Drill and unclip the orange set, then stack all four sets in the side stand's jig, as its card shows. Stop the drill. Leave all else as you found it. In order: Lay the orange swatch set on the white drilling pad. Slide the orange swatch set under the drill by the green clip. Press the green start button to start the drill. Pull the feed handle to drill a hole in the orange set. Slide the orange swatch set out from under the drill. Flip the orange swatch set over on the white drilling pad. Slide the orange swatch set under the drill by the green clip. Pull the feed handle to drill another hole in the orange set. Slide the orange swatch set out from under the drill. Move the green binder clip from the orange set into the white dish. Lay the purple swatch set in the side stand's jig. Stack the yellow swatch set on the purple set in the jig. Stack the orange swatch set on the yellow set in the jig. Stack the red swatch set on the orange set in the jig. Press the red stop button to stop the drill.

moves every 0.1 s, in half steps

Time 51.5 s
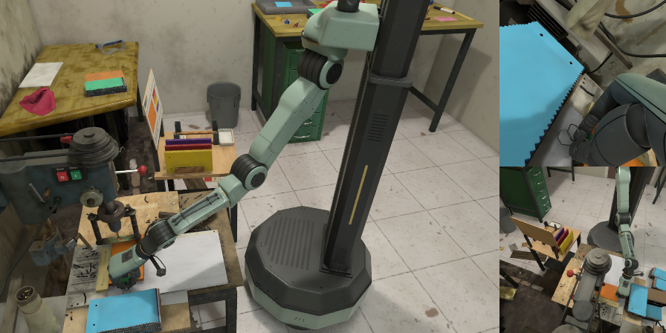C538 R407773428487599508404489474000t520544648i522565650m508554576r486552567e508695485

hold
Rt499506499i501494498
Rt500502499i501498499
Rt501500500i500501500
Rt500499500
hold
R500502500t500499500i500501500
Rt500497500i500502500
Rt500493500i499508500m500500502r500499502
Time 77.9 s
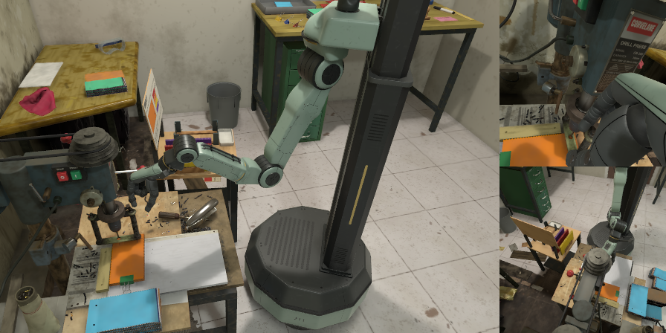C538 R420720464485595474406494532017t520532649i520584651m508553589r487548580e525711507

R500586409528470506500
R487588411526470505500
R476590414524470502500
R472586425521472501500
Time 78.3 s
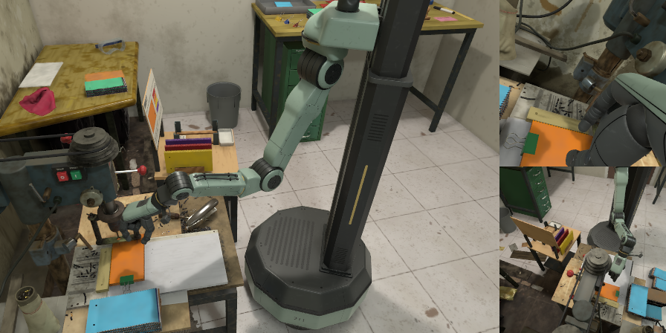C538 R416740446487599492401488507017t520532649i520584651m508553589r487548580e524709500

R471576434518476501500
R472570438517478502500
R473564445514478502500
R476560450513480500500
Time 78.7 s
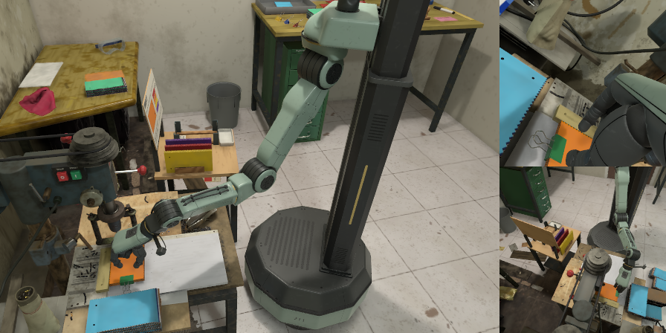C538 R410756433488599504401488488017t520532649i520584651m508553589r487548580e517703491

R478550459510484500500
R483538468507486499500
R488522481503492500500
R493506495
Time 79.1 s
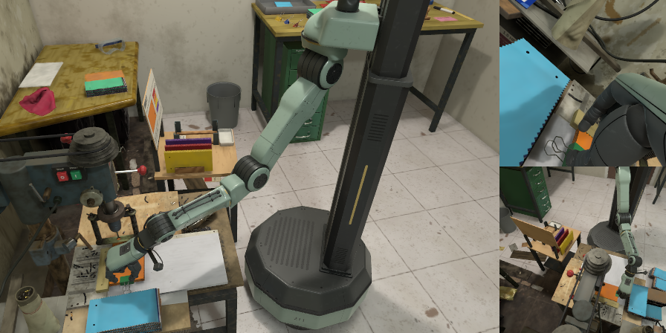C538 R407764427488599509403490479017t520532649i520584651m508553589r487548580e510696485

R498500501498500501500
hold
hold
hold
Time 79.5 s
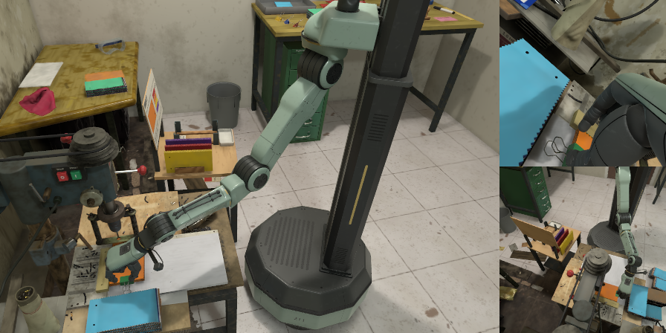C538 R407763427487599508403489479017t520532649i520584651m508553589r487548580e511696485

hold
R498498501
hold
hold
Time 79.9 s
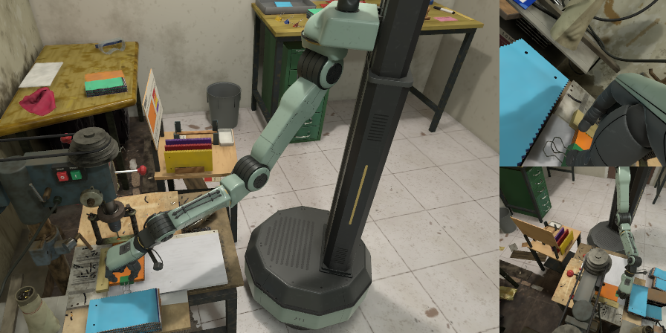C538 R407763427487599508403489479017t520532649i520584651m508553589r487548580e510696485

hold
hold
hold
hold
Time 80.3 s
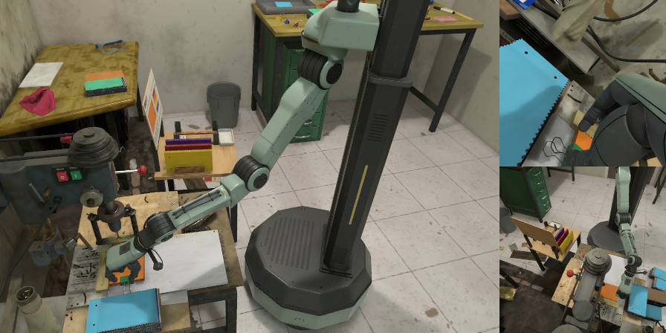C538 R407763427487599508403489479017t520532649i520584651m508553589r487548580e510696485

hold
hold
hold
hold
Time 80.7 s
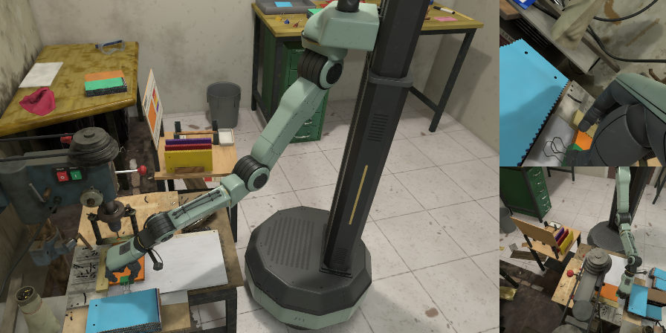C538 R407763427487599508403489479017t520532649i520584651m508553589r487548580e510696485

hold
hold
hold
hold
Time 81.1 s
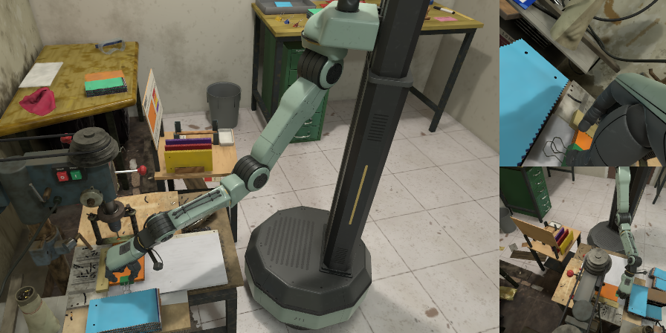C538 R407763427487599508403489479017t520532649i520584651m508553589r487548580e510696485

hold
hold
hold
hold
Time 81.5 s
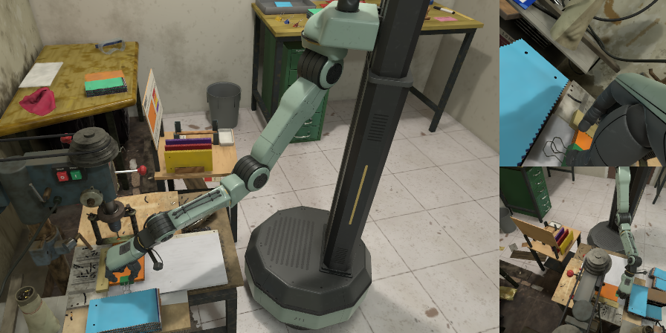C538 R407763427487599508403489479017t520532649i520584651m508553589r487548580e510696485

hold
hold
hold
R500516503
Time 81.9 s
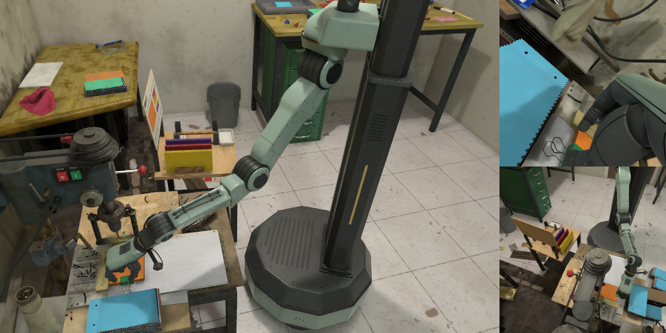C538 R407764427487599508403489479017t520532649i520584651m508553589r487548580e510696485

R500532503
R501534502
R500526500500498500500
R500522500
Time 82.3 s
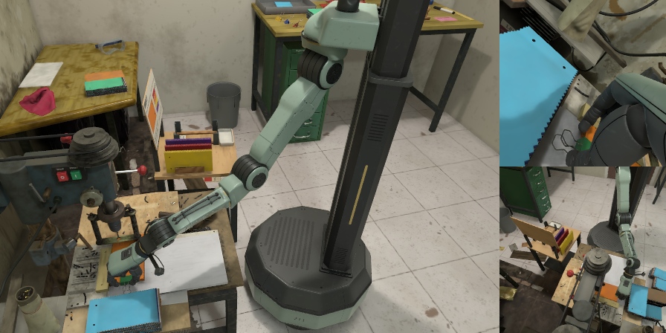C538 R407771428487599508403490478017t520532649i520584651m508553589r487548580e509695485

R501518502
hold
R500502500
hold
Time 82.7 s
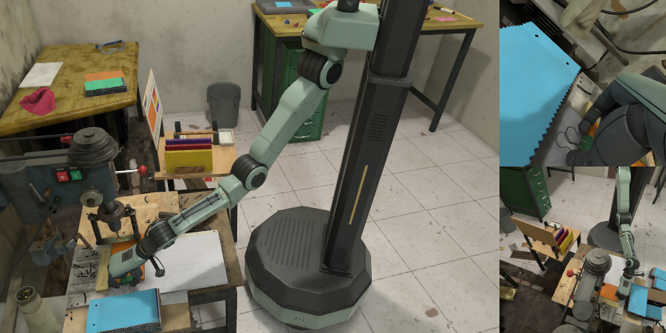C538 R407772428487599508403489478017t520532649i520584651m508553589r487548580e509695484

hold
hold
hold
Ri501499500
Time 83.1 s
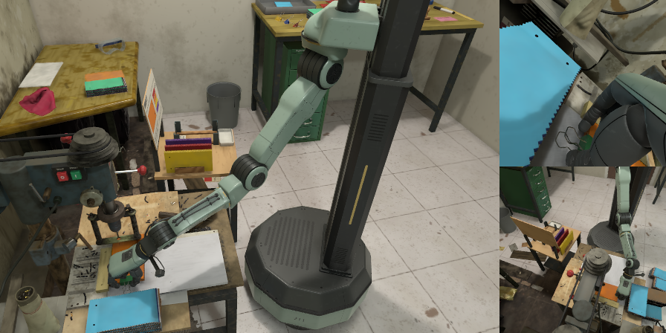C538 R407772428487599508403489478017t520532649i520584651m508553589r487548580e509694484

Rt500503500i501495500
R500502500t500504500i501494500
Rt500504500i500494500
Rt499504500i500495500
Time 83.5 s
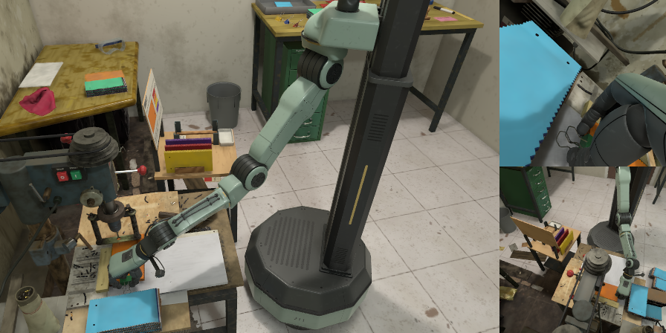C538 R407773428487599508403489478010t520536649i521577651m508553589r487548580e509694484

Rt500503500i501495500
Rt500504500i501495500
Rt500504500i501494500
Rt500504500i500494499
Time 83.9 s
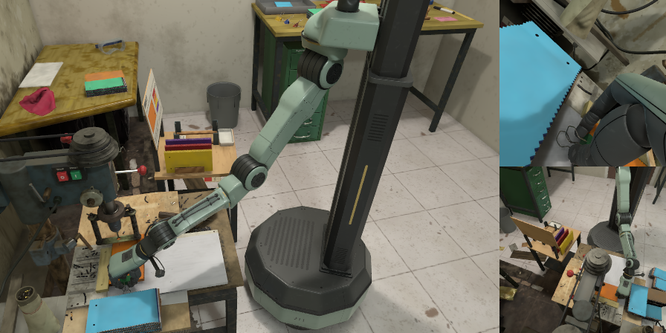C538 R407773428487599508403489478002t520540649i522570651m508553589r487548580e509694484

Rt500504500i500493499
Rt500501500
Rt500505498i501494498m500500499r500500499
Rt501510497i502490496m500500496r500500496
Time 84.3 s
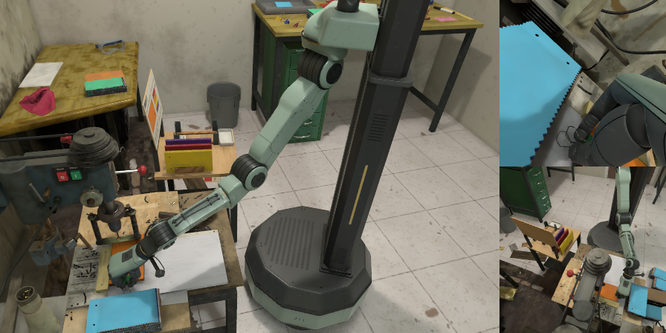C538 R407773428487599508403489478000t520542649i522566650m508553589r487548579e509694484

Rt501513495i502488495
Rt501512496m500500496r500500496
Rm500500496r500500497
Rm500500496r500500497
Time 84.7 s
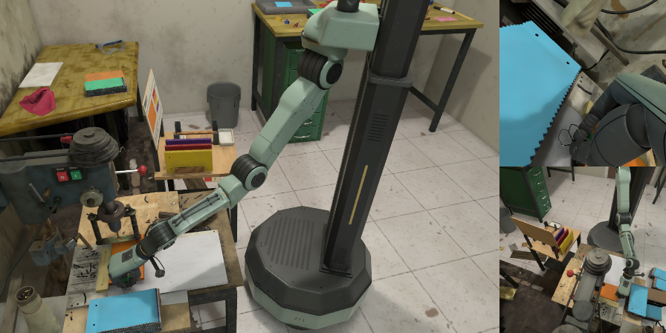C538 R407773428487599508403489478000t521545647i522563649m508553583r487548574e509694484

R500500500m500500496r500501497
Rm500500496r500501497
R500500500
R500502500m500500497r500501497
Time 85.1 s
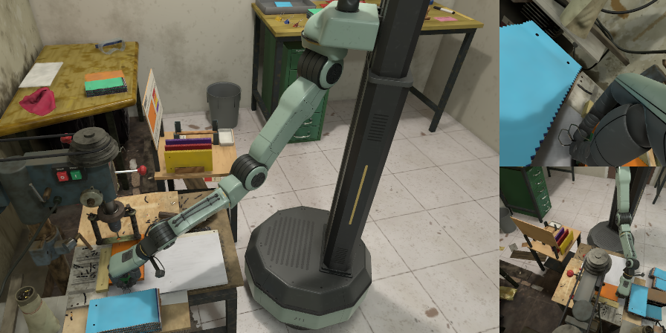C538 R407773428487599508403489478000t521545647i522563649m508553578r487549570e508694484

hold
Rm500501498r500501498
hold
Rt500510497r500502499
